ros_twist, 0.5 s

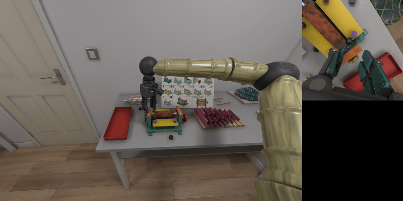R 604 -11 156, 0 0 -100, -56 83 0, 41. Base. Camera 139 -4 510, 83 -3 -55, -4 -100 0

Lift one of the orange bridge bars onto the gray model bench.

twist: {linear: {x: 0.034, y: 0.001, z: -0.019}, angular: {x: 0.00, y: 0.01, z: -1.08}}
gripper: {position: 0.040}
cmd_vel: {linear: {x: 0.000, y: 0.000}, angular: {z: 0.000}}
